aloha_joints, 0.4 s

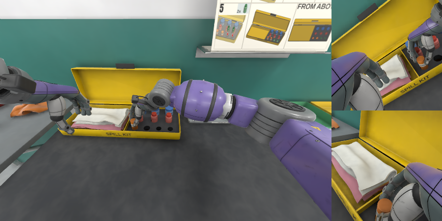R joints 112 17 -84 88 -114 50 -122, 559 141 71, -18 38 -91, 90 44 1, 20, tips 15 28 125, 24 64 125, 6 64 126, -10 43 56. L joints 129 79 -73 136 -103 85 -124, 434 253 192, 0 0 -100, -100 1 0, 60, tips 15 -9 124, 21 -84 125, 4 -84 125, -13 -85 121. Torso joints 340. Base. Head 0 38. Camera 197 0 412, 79 0 -62, 0 -100 0
[2.253, 1.376, -1.268, 2.373, -1.794, 1.481, -2.162, 0.62, 0.015, -0.009, 0.124, 0.021, -0.084, 0.125, 0.004, -0.084, 0.125, -0.013, -0.085, 0.121, 1.962, 0.290, -1.471, 1.539, -1.987, 0.878, -2.133, 0.21, 0.015, 0.028, 0.125, 0.024, 0.064, 0.125, 0.006, 0.064, 0.126, -0.010, 0.043, 0.056, 0.340, 0.000, 0.000, 0.000, -0.002, 0.663]

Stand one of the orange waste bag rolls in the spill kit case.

[2.253, 1.377, -1.268, 2.373, -1.794, 1.481, -2.162, 0.63, 0.015, -0.009, 0.124, 0.021, -0.084, 0.125, 0.004, -0.085, 0.125, -0.013, -0.085, 0.121, 1.955, 0.289, -1.474, 1.536, -1.995, 0.872, -2.133, 0.06, 0.015, 0.040, 0.122, 0.023, 0.059, 0.124, 0.006, 0.057, 0.124, -0.010, 0.042, 0.056, 0.340, 0.000, 0.000, 0.000, -0.002, 0.663]
